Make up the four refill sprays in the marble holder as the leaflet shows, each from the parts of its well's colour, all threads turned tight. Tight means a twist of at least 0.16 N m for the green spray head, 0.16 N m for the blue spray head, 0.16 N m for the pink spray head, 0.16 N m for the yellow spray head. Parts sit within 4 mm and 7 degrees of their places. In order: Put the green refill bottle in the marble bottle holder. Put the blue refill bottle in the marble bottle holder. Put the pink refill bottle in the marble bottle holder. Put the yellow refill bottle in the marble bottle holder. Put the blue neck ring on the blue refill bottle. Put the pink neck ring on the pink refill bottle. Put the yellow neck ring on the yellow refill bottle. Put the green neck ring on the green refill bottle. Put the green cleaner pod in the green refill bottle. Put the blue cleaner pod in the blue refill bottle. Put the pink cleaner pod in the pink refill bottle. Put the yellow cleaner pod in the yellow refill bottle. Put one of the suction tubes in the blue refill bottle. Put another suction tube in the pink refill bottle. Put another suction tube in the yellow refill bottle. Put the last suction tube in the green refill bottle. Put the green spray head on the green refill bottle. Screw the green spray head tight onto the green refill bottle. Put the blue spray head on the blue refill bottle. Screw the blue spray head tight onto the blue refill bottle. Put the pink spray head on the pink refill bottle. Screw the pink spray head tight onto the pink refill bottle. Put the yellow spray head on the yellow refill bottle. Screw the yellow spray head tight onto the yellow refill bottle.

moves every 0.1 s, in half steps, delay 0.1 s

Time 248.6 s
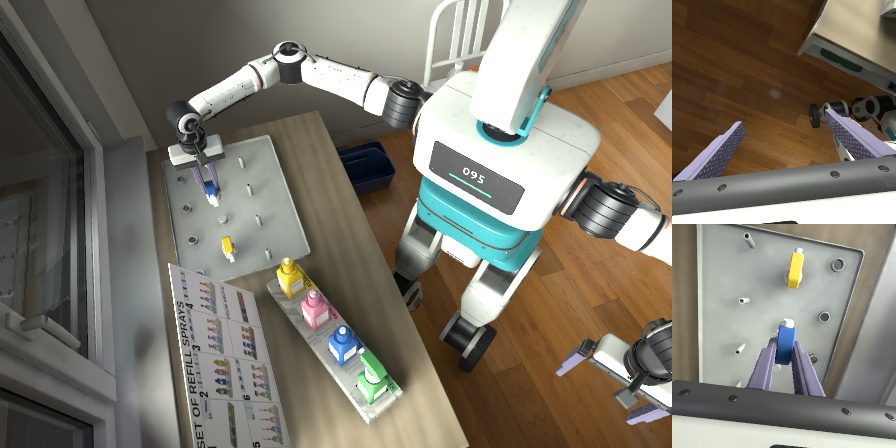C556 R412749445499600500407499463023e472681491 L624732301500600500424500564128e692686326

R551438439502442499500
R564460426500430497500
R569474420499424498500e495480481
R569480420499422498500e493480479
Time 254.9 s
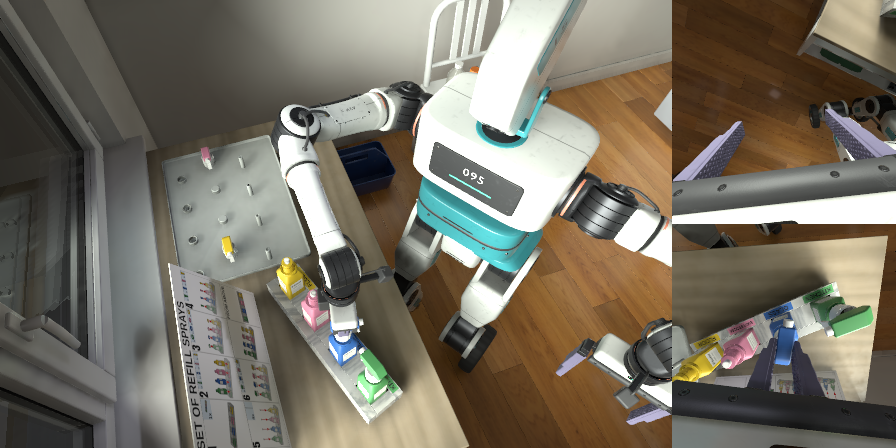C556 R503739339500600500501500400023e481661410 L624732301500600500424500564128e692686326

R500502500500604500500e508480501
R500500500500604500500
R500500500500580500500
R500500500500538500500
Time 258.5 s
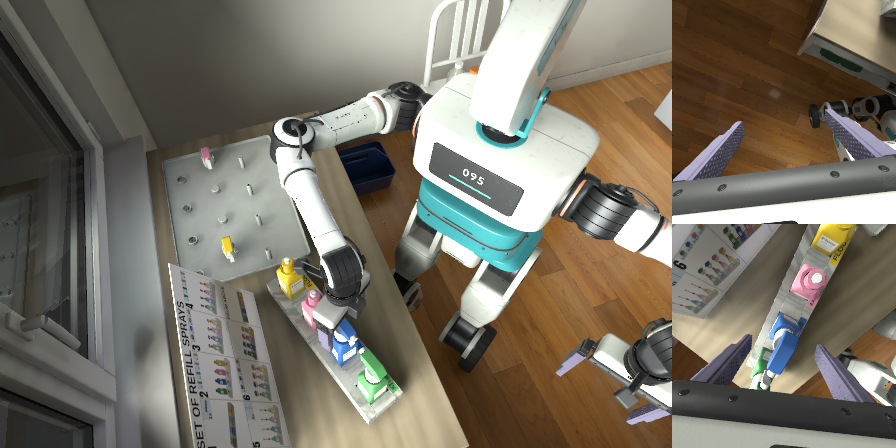C556 R503739339499600500549500587100e478669410 L624732301500600500424500564128e692687326

R498500501500392500500
R500500500500392500500
R500500500500390500500
R502500499500390500500e500500500
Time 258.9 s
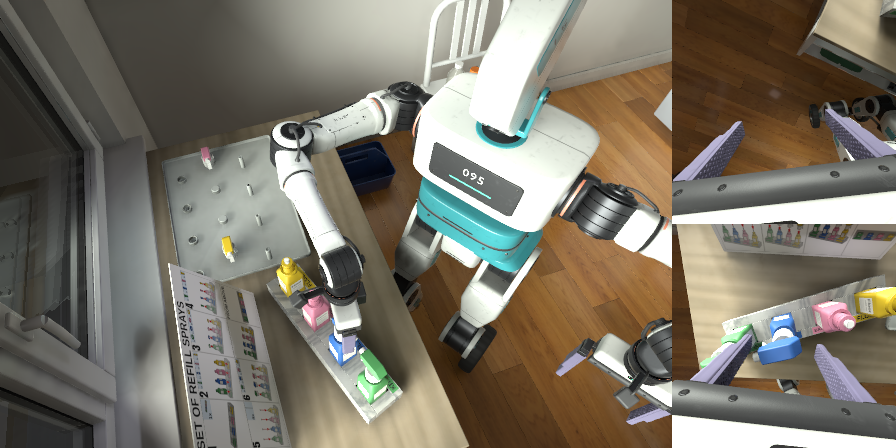C556 R503739339500600500468500595100e477672410 L624732301500600500424500564128e692686326

R500500500500392500500
R500500500501392502500
R500500500501390502500
R500500500500390500500
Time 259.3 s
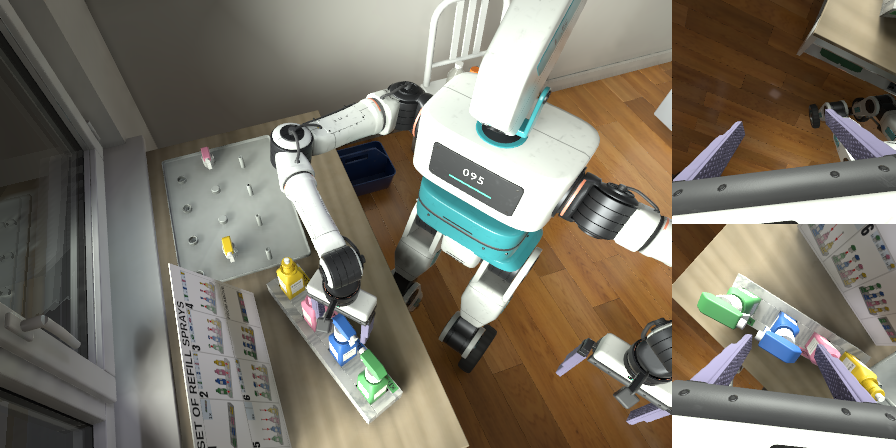C556 R503739339500600500405500530100e477674410 L624732301500600500424500564128e692686326

R500500500500398500500
R500500500500438500500
R500500500500480500500
hold
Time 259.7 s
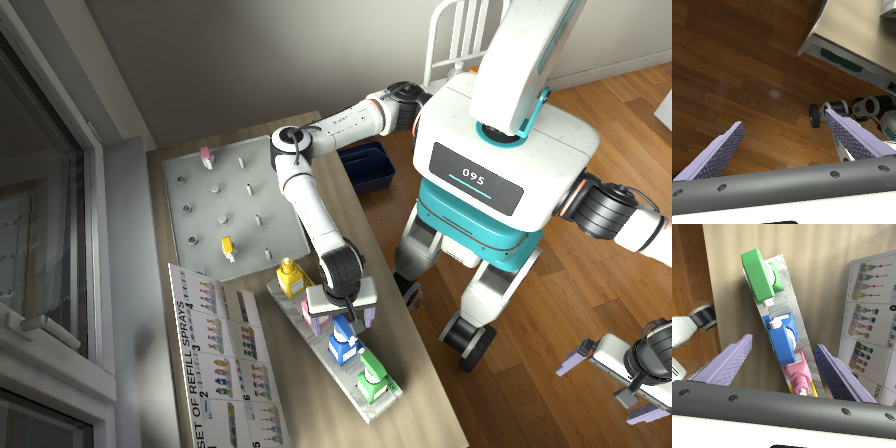C556 R503739339500600500402500482100e477675410 L624732301500600500424500564128e692686326

hold
R500500500500500500460
R500500500500500500460
R500500500500500500460
R500500500500500500460
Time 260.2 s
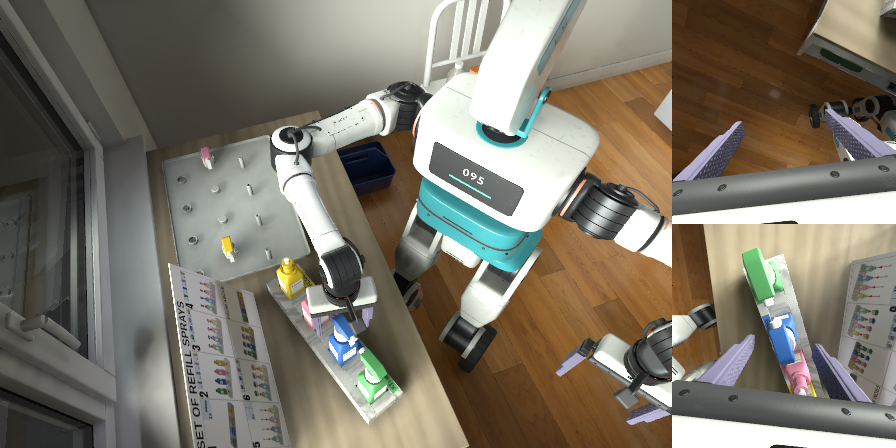C556 R503739339500600500402500481070e477675410 L624732301500600500424500564128e692686326

R500500500500500500460
R500500500500500500460
R500500500500500500460
R500500500500500500460
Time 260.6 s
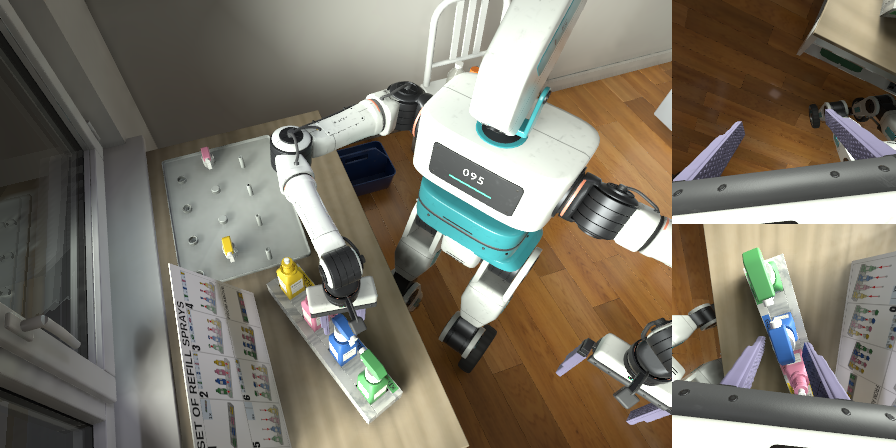C556 R503739339500600500402500481041e477675410 L624732301500600500424500564128e692686326

R500500500500500500460
hold
hold
hold
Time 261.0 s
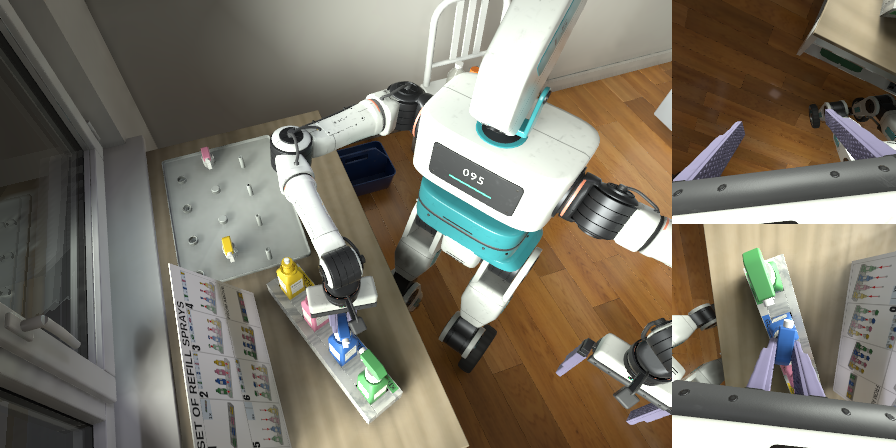C556 R503739339500600500402500481023e477675410 L624732301500600500424500564128e692686326

R500500500500526500500
R500500500500570500500
R502502499500598500500
R500502500500608500500e501488502
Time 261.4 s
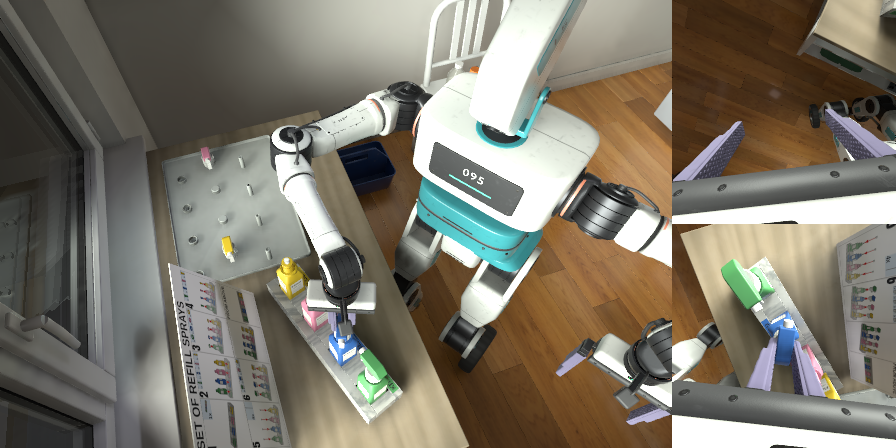C556 R503739339500600500401500516023e477675410 L624732301500600500424500564128e692686326

R500502500500610500500
R500502500500610500500
R500502500500608500500
R500500500500608500500
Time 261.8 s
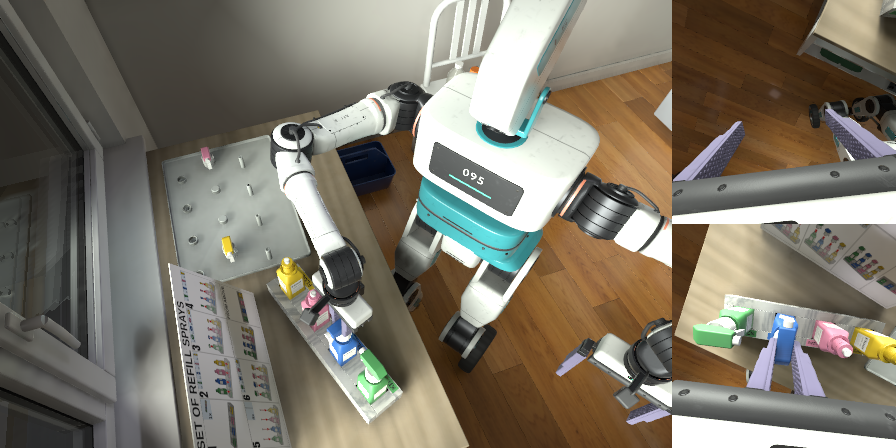C556 R503739339500600500446500584023e478673410 L624732301500600500424500564128e692686326

R500500500500610500500
R500502500500610500500
R500502500500610500500e503486500
R500502500500610500500
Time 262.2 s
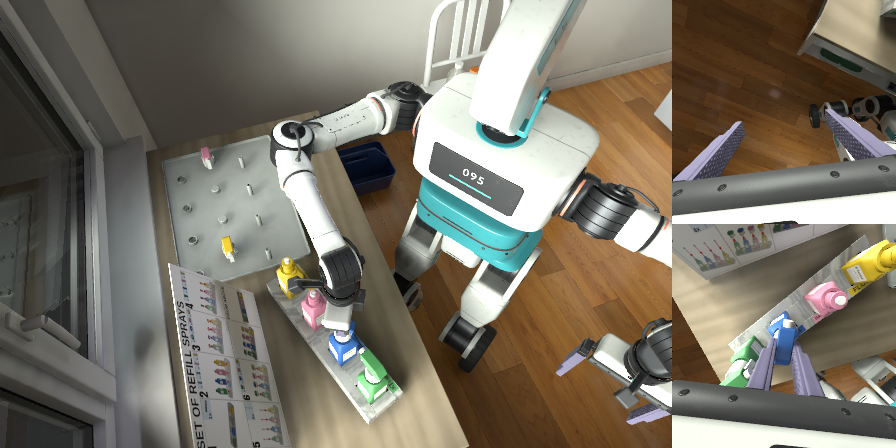C556 R503739339500600500526500597023e478671410 L624732301500600500424500564128e692686326

R502502499500608500500
R502502499500608500500
R500502500500610500500
R500502500500610500500
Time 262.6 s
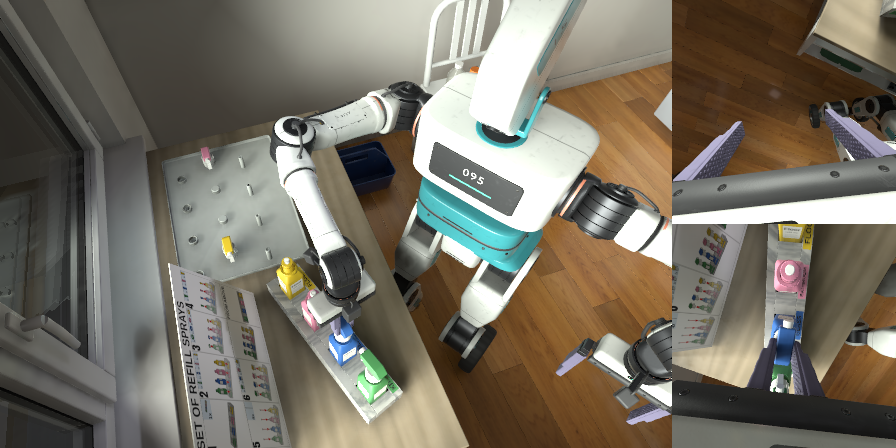C556 R503739339500600500589500546023e478669410 L624732301500600500424500564128e692686326

R500502500500610500500
R500502500500610500500e504486499
R500502500500610500500
R500502500500608500500
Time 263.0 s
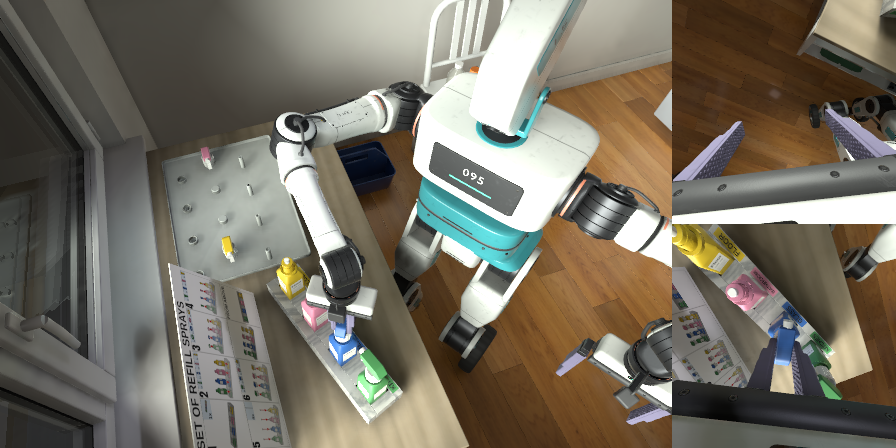C556 R503739339500600500593500464023e479666410 L624732301500600500424500564128e692686326

R499502498500608500500
R499500498500610500500
R499500498500610500500e507480499
R500502500500610500500
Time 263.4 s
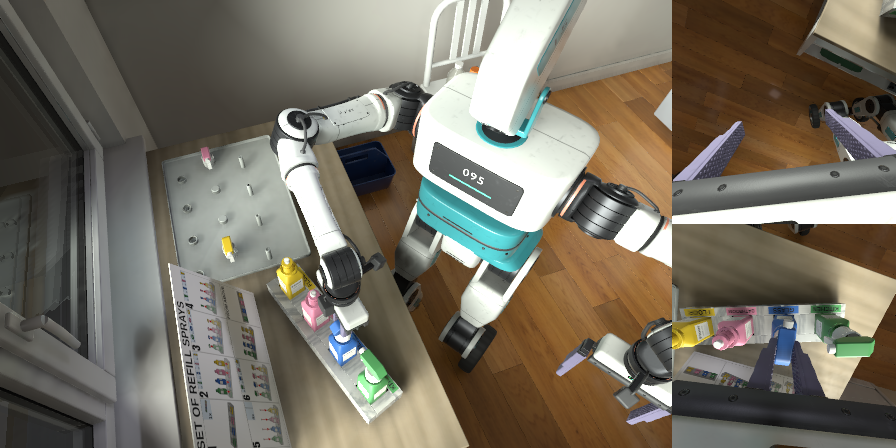C556 R503739339500600500526500404023e480662410 L624732301500600500424500564128e692686326

R500502500500610500500
R500502500500608500500
R500502500500608500500
R500502500500610500500
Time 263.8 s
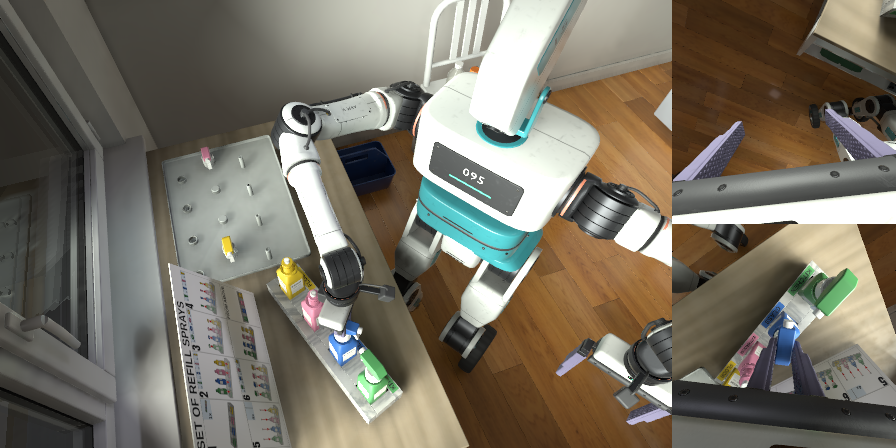C556 R503740339500600500455500410023e481660410 L624732301500600500424500564128e692686326

R500500500500586500500
R500500500500540500500
hold
hold
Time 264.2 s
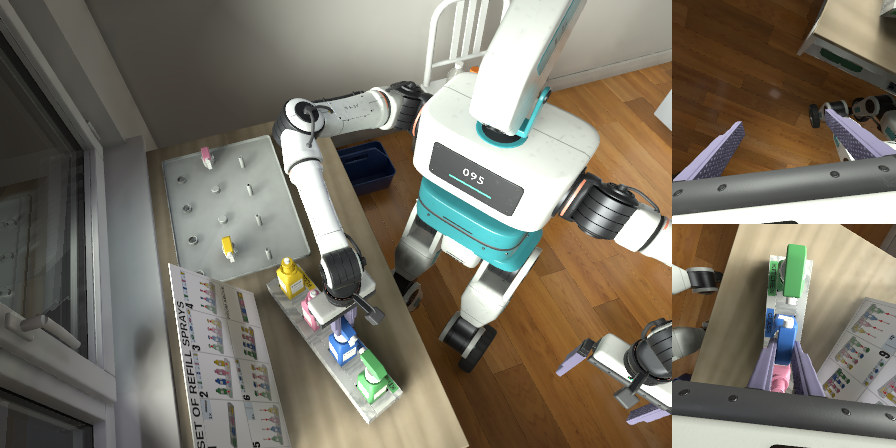C556 R503740339500600500418500442023e482657410 L624732301500600500424500564128e692686326

R500500500500500500540
R500500500500500500540
R500500500500500500540
R500500500500500500540
R500500500500500500540
R499500498500500500540
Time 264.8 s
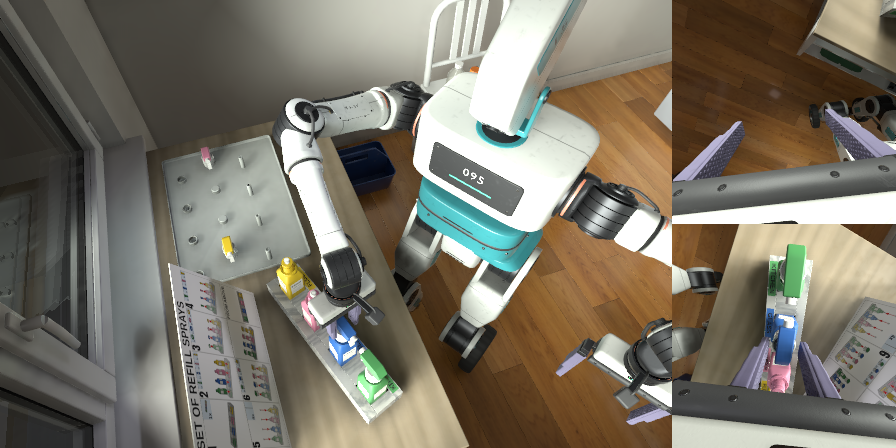C556 R503740339500600500418500442057e482657410 L624732301500600500424500564128e692686326

R499500498500500500537
hold
hold
hold
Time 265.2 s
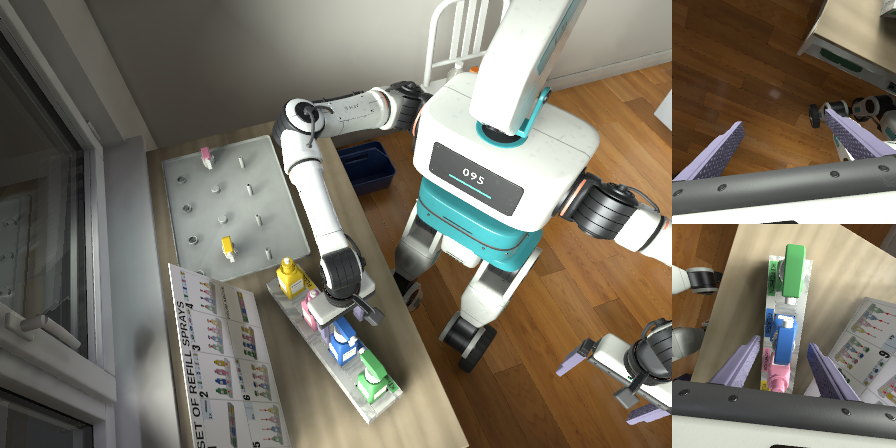C556 R503740339500600500418500442086e483657410 L624732301500600500424500564128e692686326

R500500500500492500500
R500500500500454500500
R500500500500412500500
R500500500500394500500
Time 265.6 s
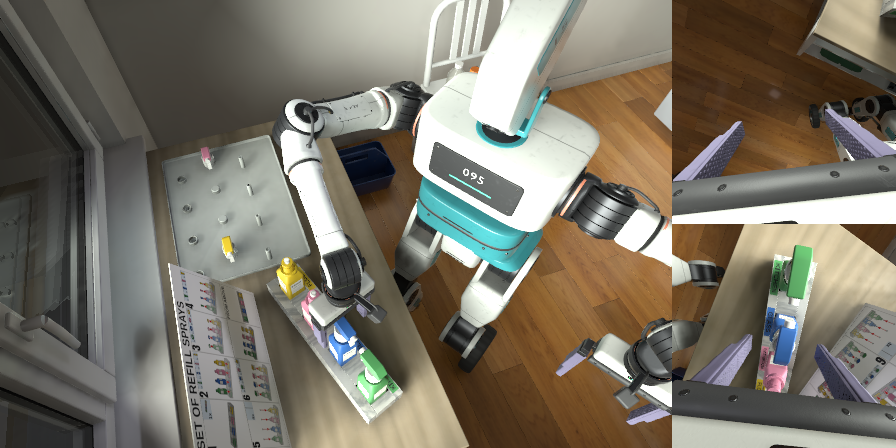C556 R503740339500600500428500431100e482658410 L624732301500600500424500564128e692686326

R498502501500392500500e494512502
R501502502500392500500
R503500500500390500500
R500500500500390500500
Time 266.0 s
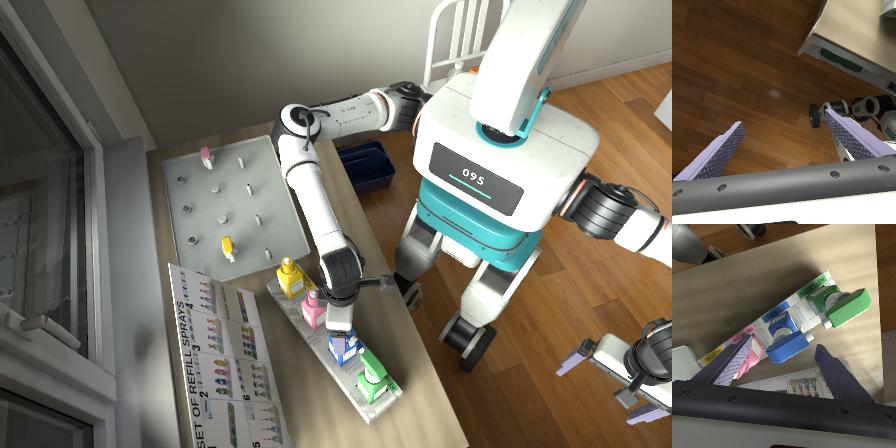C556 R503740339500600500501500400100e481661410 L624732301500600500424500564128e692686326

R499500498500392500500
R499500498500392500500
R500500500500390500500
R500500500500390500500
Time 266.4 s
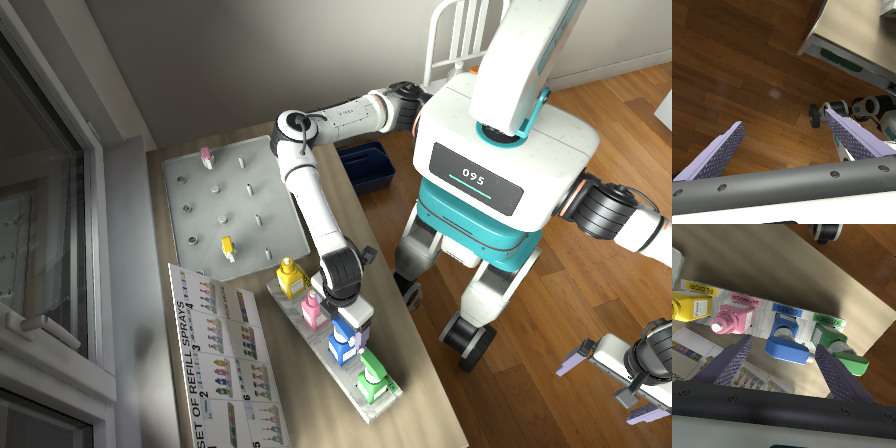C556 R503740339500600500575500434100e479665410 L624732301500600500424500564128e692686326

R498500501500392500500e497508500
R500500500500392500500
R501500502500390500500
R500500500500390500500
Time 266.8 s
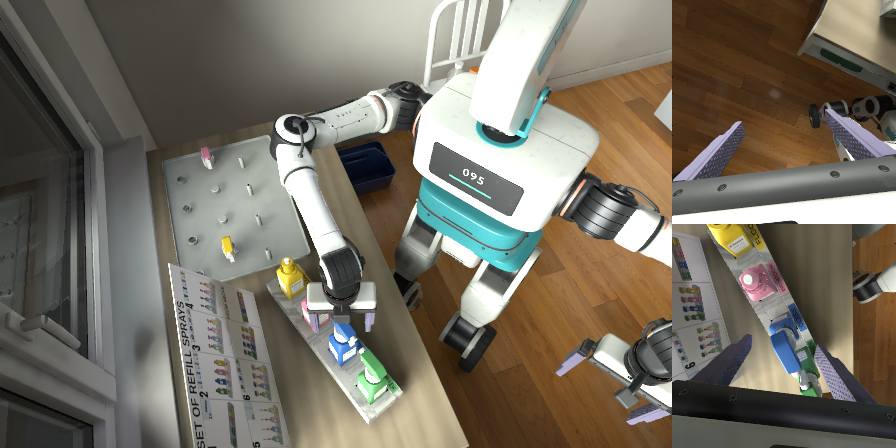C556 R503740339500600500599500512100e479668410 L624732301500600500424500564128e692686326

R500500500500392500500
R500502500500392500500
R500500500500390500500
R500500500500390500500e500500500
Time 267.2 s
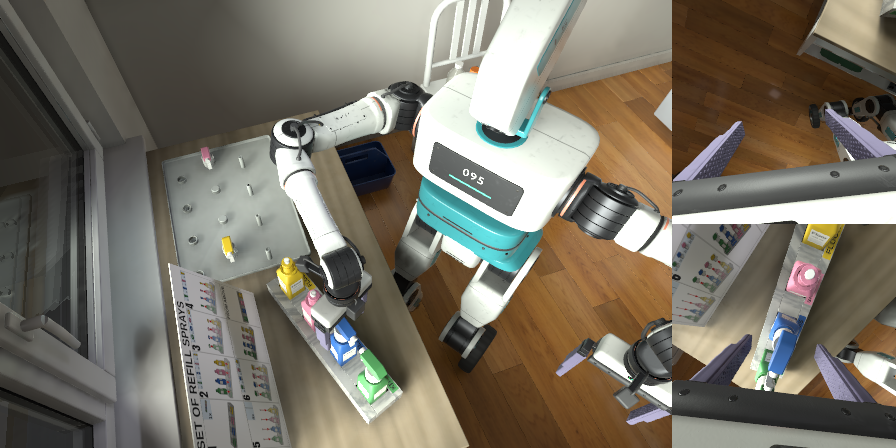C556 R503740339500600500549500587100e478671410 L624732301500600500424500564128e692686326

R500500500500392500500
R500500500500392500500
R500500500500390500500
R500500500501390502500
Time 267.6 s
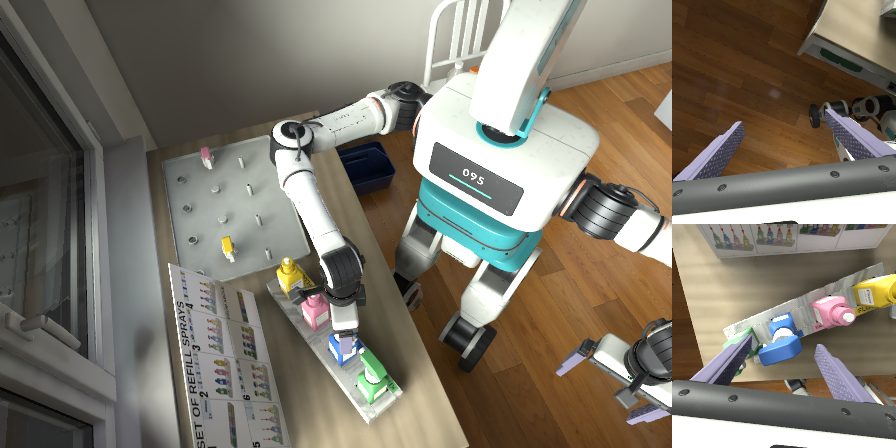C556 R503740339500600500478500598100e477672410 L624732301500600500424500564128e692686326

R500500500501392502500
R500500500500392500500
R500500500500390500500
R500500500500390500500
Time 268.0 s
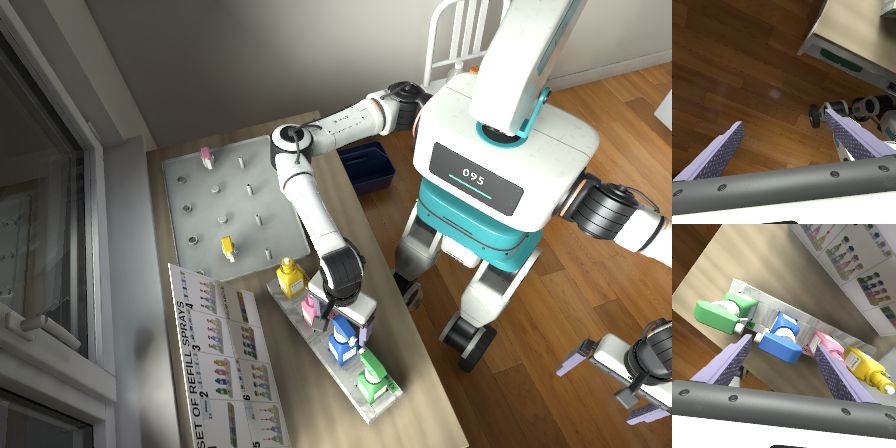C556 R503740339500600500413500549100e477674410 L624732301500600500424500564128e692686326

R500500500500400500500
R500500500501438502500
R500500500501478502500
hold
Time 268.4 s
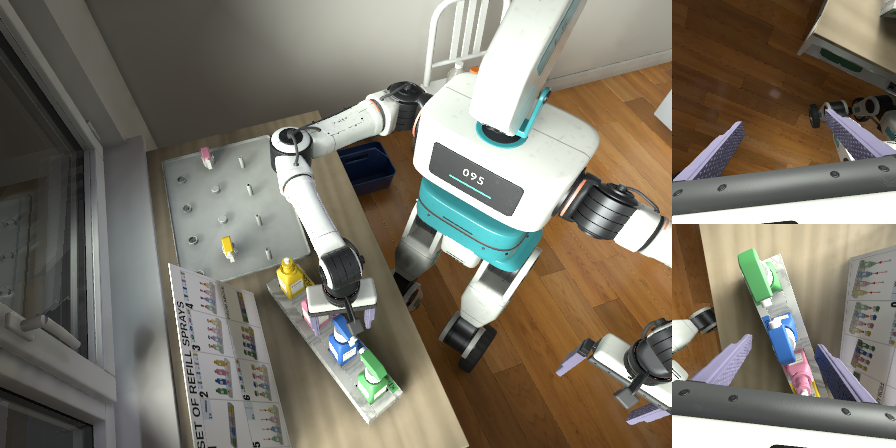C556 R503740339500600500401500483100e477676410 L624732301500600500424500564128e692686326

hold
R500500500500500500460
R500500500500500500460
R500500500500502500460
hold
R500500500500500500460
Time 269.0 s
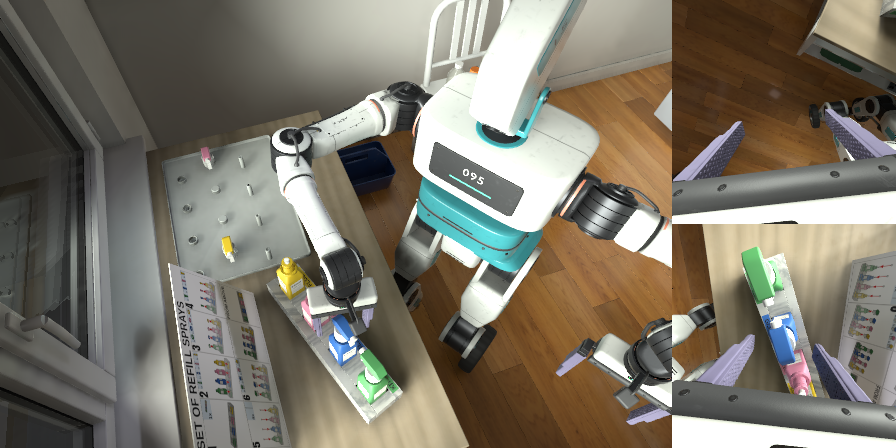C556 R503740339500600500402500482071e477676409 L624732301500600500424500564128e692686326

R500500500500500500460
R502500499500500500460
R502500499499500498460
R500500500499500498460
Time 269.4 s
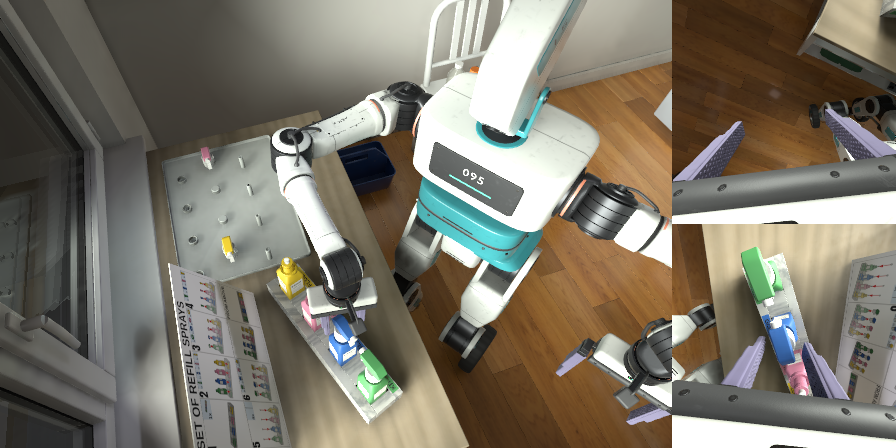C556 R503740339500600500402500482048e477676409 L624732301500600500424500564128e692686326

R498502501500500500490
R500502500500500500490
R500502500500500500490
R500502500500500500490
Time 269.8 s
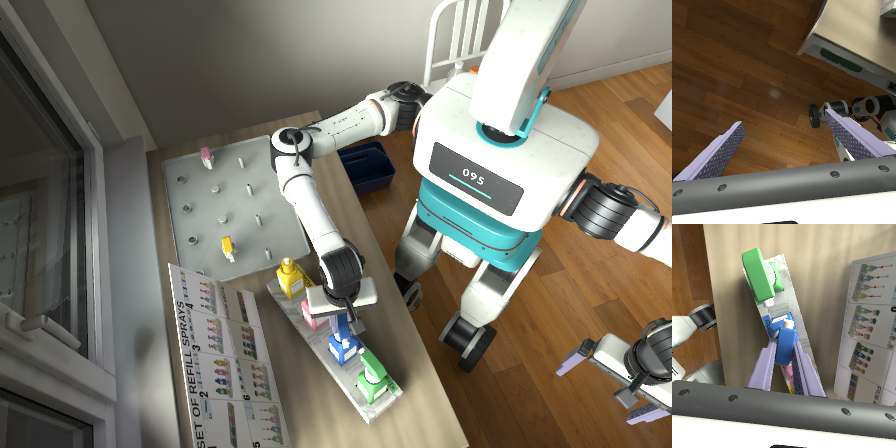C556 R503740339500600500402500482024e477676410 L624732301500600500424500564128e692686326

hold
R500502500500508500500
R500502500500546500500e502492499
R500502500500586500500
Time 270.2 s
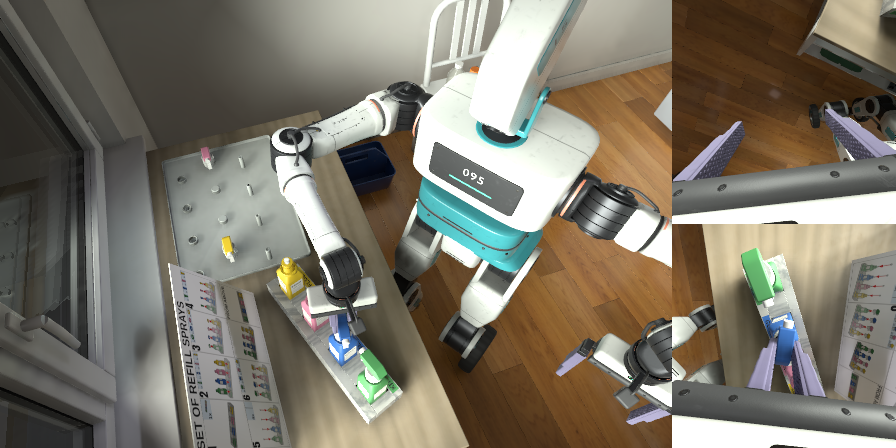C556 R503740339500600500401500484023e477676410 L624732301500600500424500564128e692686326

R500502500500606500500
R500502500500610500500
R500502500500610500500
R500502500500608500500
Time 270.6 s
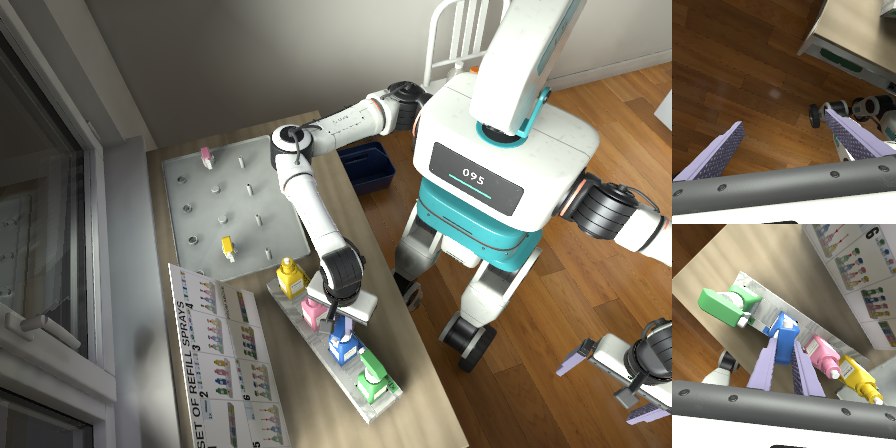C556 R503740339500600500416500555023e477674410 L624732301500600500424500564128e692686326

R500502500500608500500e501488502
R500502500500610500500
R500502500500610500500
R500502500499610498500
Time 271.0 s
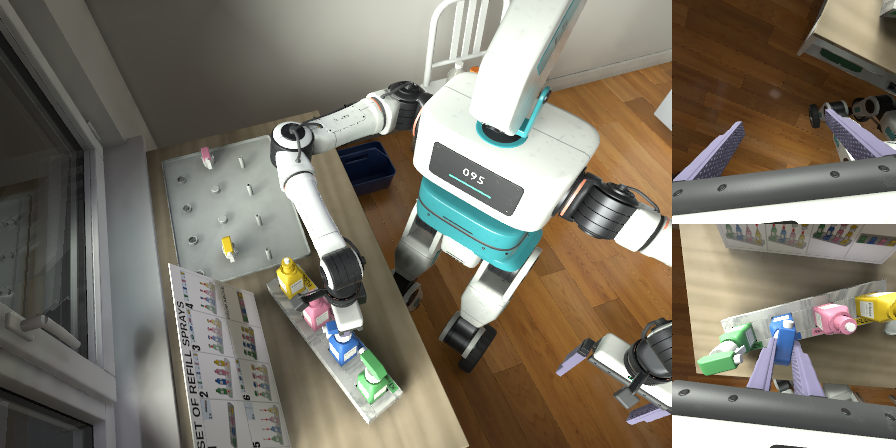C556 R503740339500600500484500599023e478672410 L624732301500600500424500564128e692686326

R502502499499610498500
R502502499500610500500
R502502499500608500500e504486499
R500502497497608500500
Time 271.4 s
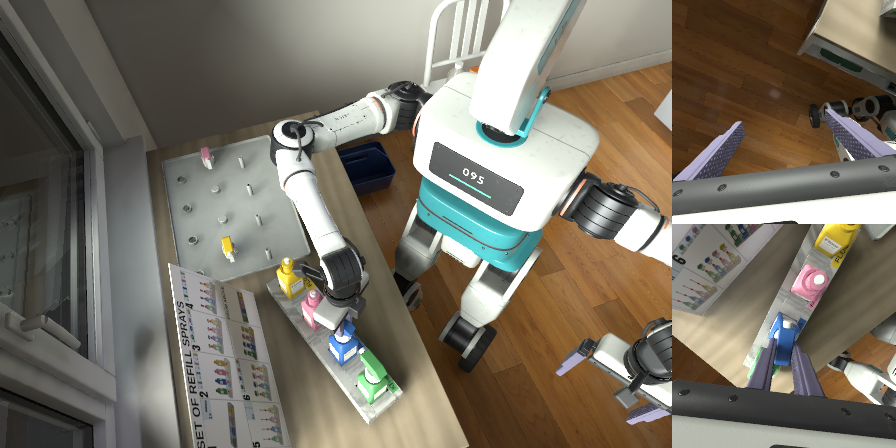C556 R503740339500600501563500578023e478671410 L624732301500600500424500564128e692686326

R499502498497610500500
R499502498497610500500
R499502498498610501500
R500502497498610501500
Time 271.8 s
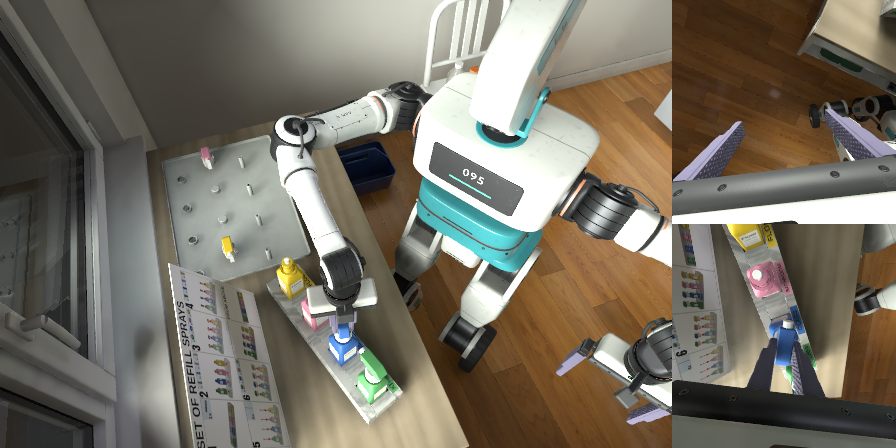C556 R503740339500600501600500495023e479667410 L624732301500600500424500564128e692686326

R499502498498610501500e504484502
R499502498498608501500
R499502498498608501500
R499502498498610501500
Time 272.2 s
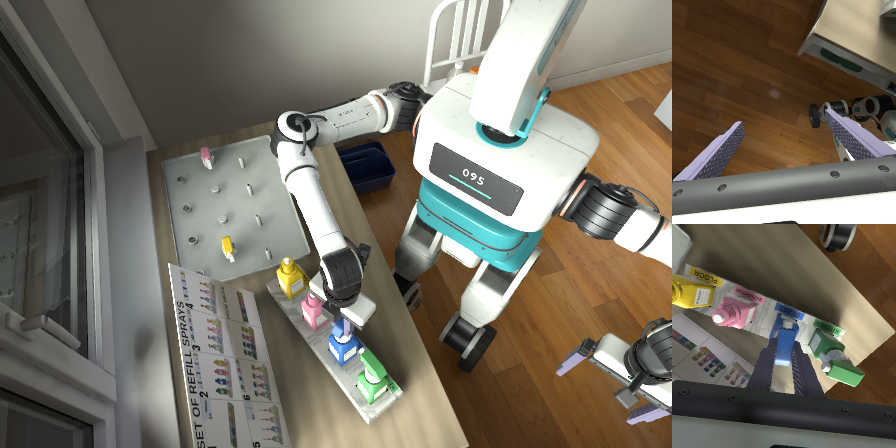C556 R503740339500600501564500423023e480665410 L624732301500600500424500564128e692687326

R499502498498610501500
R499502498498610501500
R499502498498610501500e509478498
R500502500500610500500
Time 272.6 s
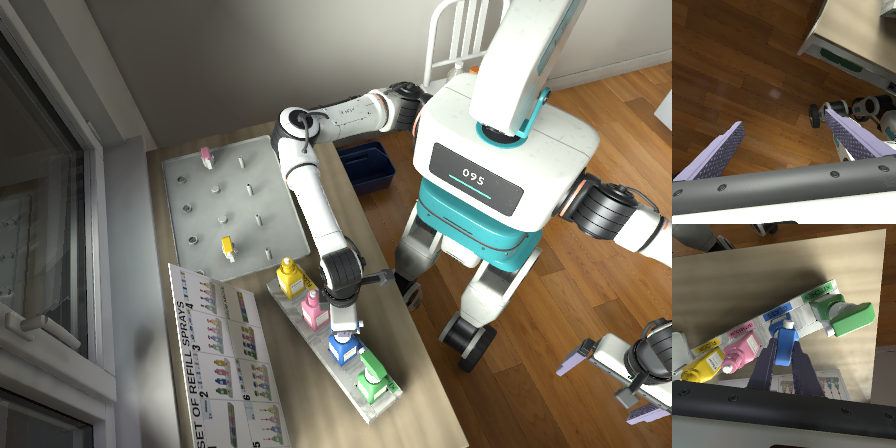C556 R503740339500600500495500400023e480663410 L624732301500600500424500564128e692687326

R498502501500608500500
R498502501500600500500
R500502500500564500500
R500502500
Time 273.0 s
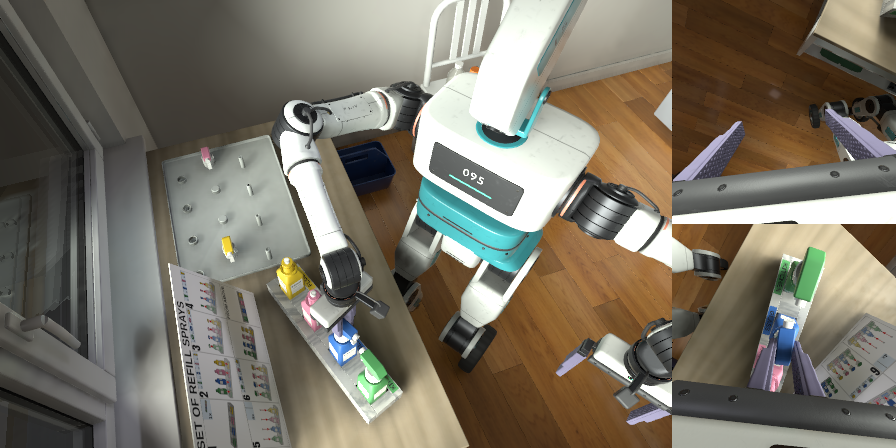C556 R503740339500600500421500439023e482658410 L624732301500600500424500564128e692686326

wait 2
R498502501500500500540
R500502500500500500540
R500502500500500500540
R500502500500498500540
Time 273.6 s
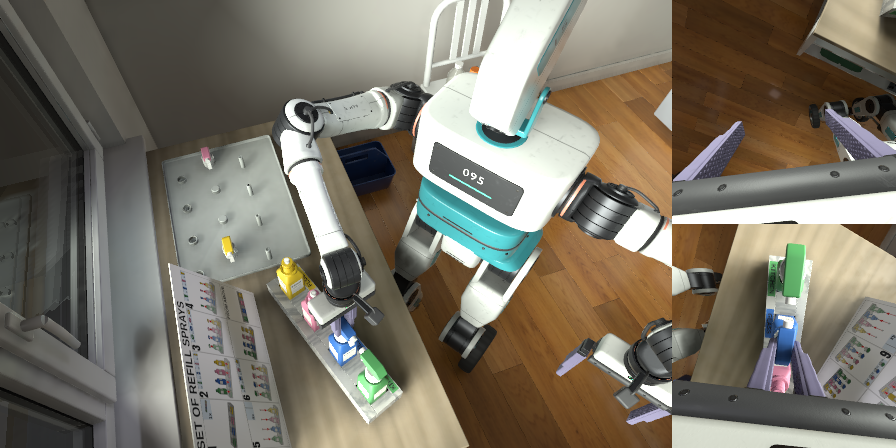C556 R503740339500600500418500443023e482658410 L624732301500600500424500564128e692686326

R500500500500498500540
R500498500500500500540
R500500500500500500537
R499500498
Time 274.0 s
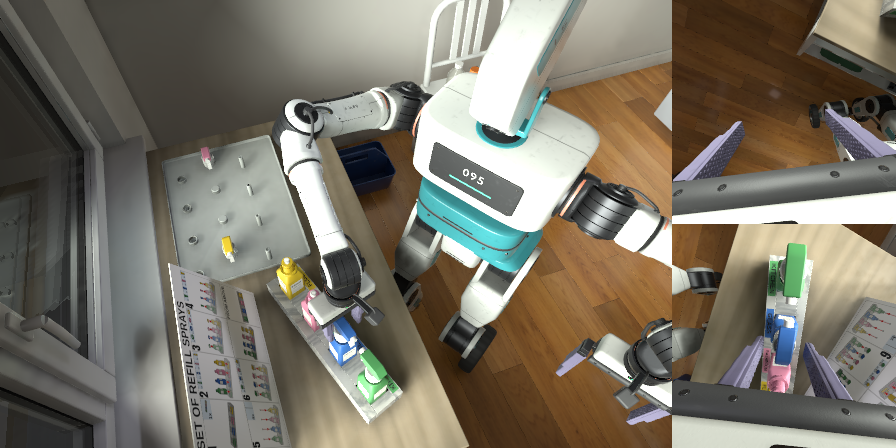C556 R503740339500600500418500442063e482658410 L624732301500600500424500564128e692686326

hold
R500500500
hold
hold
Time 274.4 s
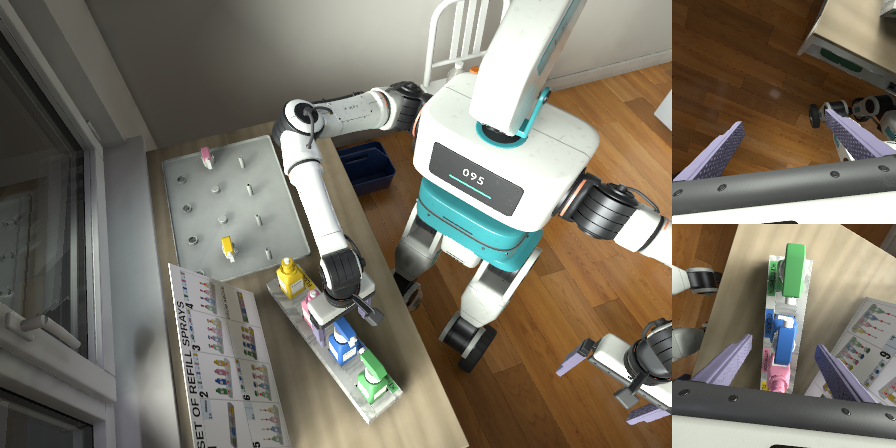C556 R503740339500600500418500442100e482658410 L624732301500600500424500564128e692686326

R500500500500476500500
R500500500500432500500
R500500500500400500500
R500500500500392500500
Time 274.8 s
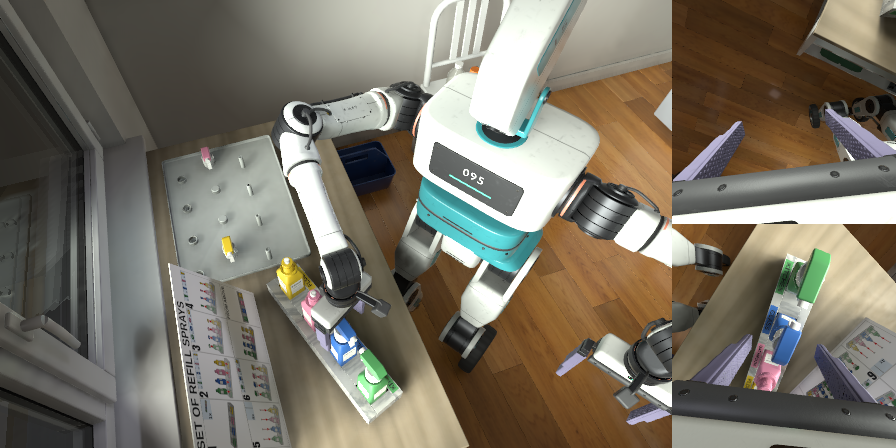C556 R503740339500600500452500413100e481660410 L624732301500600500424500564128e692686326

R500500500500390500500
R500500500500390500500
R500500500500392500500
R500500500500392500500e497508500
